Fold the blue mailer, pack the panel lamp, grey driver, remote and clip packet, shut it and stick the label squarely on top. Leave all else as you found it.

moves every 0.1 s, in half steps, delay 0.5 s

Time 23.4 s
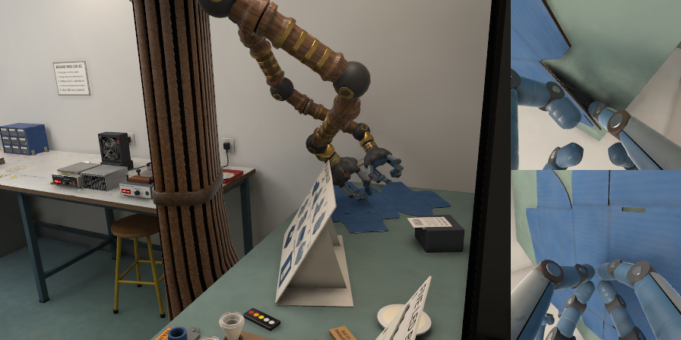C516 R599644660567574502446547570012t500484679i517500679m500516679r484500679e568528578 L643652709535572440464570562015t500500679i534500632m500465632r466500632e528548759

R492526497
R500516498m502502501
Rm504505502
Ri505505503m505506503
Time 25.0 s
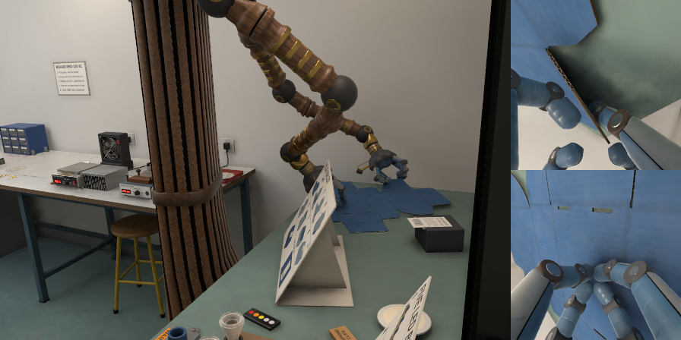C516 R577651660567574501446547570009t500484679i512497677m497512677r483500679e561537581 L649652700539569439462572558016t500501679i534500632m500465632r466500632e531550754

Ri515513506 L545472478498510498500t500498499
Ri515514506m513516506 L544464484498504498500t500498499
Ri516514506m514516506 L523444491500502498500e520478517
Rm514516506 L497426494500502500500t500497499
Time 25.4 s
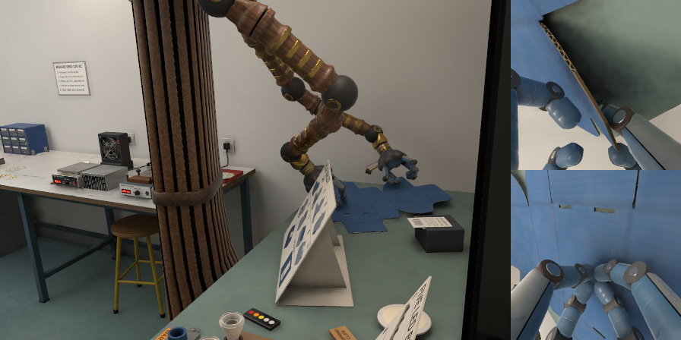C516 R577651659567574501447548570009t500484679i513498678m498513677r484500679e561537581 L657650693536569437465573559017t500502679i534500632m500465632r466500632e541548749

Ri517514506m514517507 L474414499500502500500
Ri517514506m514517507 L457412498500504500500t500497498
Ri517515506 L451414496498506498500t500498499e454480567
Ri517515506m514518507 L447418497496506499500t500499499e458478560
